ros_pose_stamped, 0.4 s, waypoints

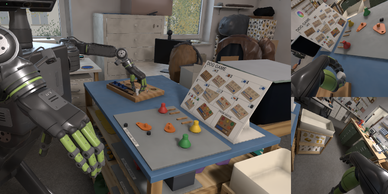R 374 -317 258, 0 0 -100, 100 0 0, 96, tips 15 -12 123, 21 106 124, 4 106 125, -13 107 122, -28 104 102. L 252 564 84, 0 0 -100, -100 6 0, 17, tips 16 -31 125, 24 -63 125, 7 -63 125, -10 -43 56, -22 -42 51. Base. Camera 594 -638 526, -22 91 -36, 97 25 4
right_pose: {position: {x: 0.3744, y: -0.3166, z: 0.2583}, orientation: {x: -0.707, y: -0.707, z: 0.000, w: 0.000}}
right_gripper: {position: 0.0960}
right_thumb: {thumb_x: 0.0149, thumb_y: -0.0120, thumb_z: 0.1231}
right_index: {index_x: 0.0211, index_y: 0.1056, index_z: 0.1242}
right_middle: {middle_x: 0.0039, middle_y: 0.1063, middle_z: 0.1253}
right_ring: {ring_x: -0.0125, ring_y: 0.1067, ring_z: 0.1216}
right_little: {little_x: -0.0281, little_y: 0.1044, little_z: 0.1022}
left_pose: {position: {x: 0.2524, y: 0.5639, z: 0.0843}, orientation: {x: 0.686, y: -0.728, z: 0.001, w: 0.002}}
left_gripper: {position: 0.0169}
left_thumb: {thumb_x: 0.0160, thumb_y: -0.0309, thumb_z: 0.1246}
left_index: {index_x: 0.0237, index_y: -0.0626, index_z: 0.1250}
left_middle: {middle_x: 0.0066, middle_y: -0.0628, middle_z: 0.1252}
left_ring: {ring_x: -0.0100, ring_y: -0.0432, ring_z: 0.0561}
left_little: {little_x: -0.0217, little_y: -0.0416, little_z: 0.0511}
base: {forward: 0.0000, left: 0.0000, turn_left: 0.000}

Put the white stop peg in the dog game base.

right_pose: {position: {x: 0.3744, y: -0.3164, z: 0.2584}, orientation: {x: -0.707, y: -0.707, z: 0.000, w: 0.001}}
left_pose: {position: {x: 0.2061, y: 0.6377, z: 0.0805}, orientation: {x: 0.714, y: -0.700, z: 0.004, w: 0.001}}
left_gripper: {position: 0.0018}
left_thumb: {thumb_x: 0.0169, thumb_y: -0.0410, thumb_z: 0.1220}
left_index: {index_x: 0.0234, index_y: -0.0579, index_z: 0.1233}
left_middle: {middle_x: 0.0063, middle_y: -0.0571, middle_z: 0.1232}
left_ring: {ring_x: -0.0102, ring_y: -0.0431, ring_z: 0.0558}
left_little: {little_x: -0.0211, little_y: -0.0413, little_z: 0.0518}
base: {forward: 0.0000, left: 0.0001, turn_left: 0.000}
